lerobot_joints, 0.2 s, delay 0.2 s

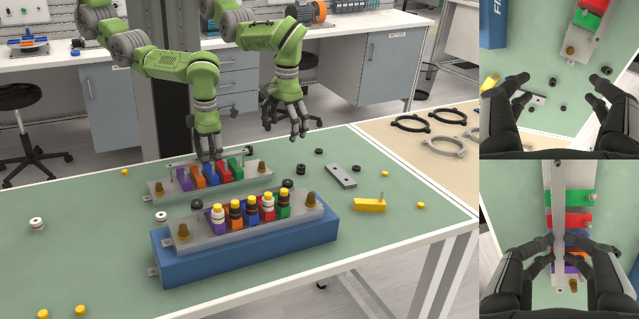R joints -37 -5 64 39 42 -121 67, 444 81 87, -1 1 -100, 98 19 0, 11, tips 18 -13 145, 18 14 145, -18 14 145, -18 -14 145. L joints 14 -31 96 39 48 -131 62, 458 291 164, 0 0 -100, -88 -47 0, 93, tips 18 55 147, 18 -54 147, -18 -54 147, -18 54 147. Torso joints 771. Base. Camera 1433 -18 680, -84 16 -52, 19 98 0
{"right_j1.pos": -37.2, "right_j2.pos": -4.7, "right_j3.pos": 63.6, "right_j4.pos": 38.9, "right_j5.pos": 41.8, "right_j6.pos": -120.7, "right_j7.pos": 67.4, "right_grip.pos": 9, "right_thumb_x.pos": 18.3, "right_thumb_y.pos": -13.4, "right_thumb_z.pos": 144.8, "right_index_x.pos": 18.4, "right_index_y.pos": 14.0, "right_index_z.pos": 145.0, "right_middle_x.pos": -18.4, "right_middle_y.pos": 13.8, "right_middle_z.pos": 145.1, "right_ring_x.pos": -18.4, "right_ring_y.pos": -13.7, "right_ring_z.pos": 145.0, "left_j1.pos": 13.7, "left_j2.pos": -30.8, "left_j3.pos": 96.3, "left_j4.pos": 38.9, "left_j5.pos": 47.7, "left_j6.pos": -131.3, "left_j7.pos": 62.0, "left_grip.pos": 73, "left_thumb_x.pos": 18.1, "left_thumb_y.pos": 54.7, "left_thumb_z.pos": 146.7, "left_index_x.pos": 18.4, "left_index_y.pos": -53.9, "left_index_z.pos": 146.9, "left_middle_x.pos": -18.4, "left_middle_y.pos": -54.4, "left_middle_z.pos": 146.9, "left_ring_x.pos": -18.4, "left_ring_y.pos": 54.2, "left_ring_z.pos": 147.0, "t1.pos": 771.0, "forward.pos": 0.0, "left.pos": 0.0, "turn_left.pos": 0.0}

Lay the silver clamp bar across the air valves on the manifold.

{"right_j1.pos": -37.2, "right_j2.pos": -4.3, "right_j3.pos": 61.5, "right_j4.pos": 39.0, "right_j5.pos": 40.4, "right_j6.pos": -118.0, "right_j7.pos": 65.9, "right_grip.pos": 0, "right_thumb_x.pos": 18.3, "right_thumb_y.pos": 9.6, "right_thumb_z.pos": 132.1, "right_index_x.pos": 18.4, "right_index_y.pos": -19.7, "right_index_z.pos": 124.7, "right_middle_x.pos": -18.4, "right_middle_y.pos": -20.9, "right_middle_z.pos": 123.9, "right_ring_x.pos": -18.4, "right_ring_y.pos": 20.3, "right_ring_z.pos": 125.0, "left_j1.pos": 13.8, "left_j2.pos": -30.9, "left_j3.pos": 96.3, "left_j4.pos": 39.0, "left_j5.pos": 47.7, "left_j6.pos": -131.3, "left_j7.pos": 62.0, "left_grip.pos": 74, "left_thumb_x.pos": 18.1, "left_thumb_y.pos": 55.0, "left_thumb_z.pos": 146.7, "left_index_x.pos": 18.4, "left_index_y.pos": -54.2, "left_index_z.pos": 146.9, "left_middle_x.pos": -18.4, "left_middle_y.pos": -54.8, "left_middle_z.pos": 146.9, "left_ring_x.pos": -18.4, "left_ring_y.pos": 54.6, "left_ring_z.pos": 146.9, "t1.pos": 771.1, "forward.pos": -0.1, "left.pos": 0.1, "turn_left.pos": 0.0}
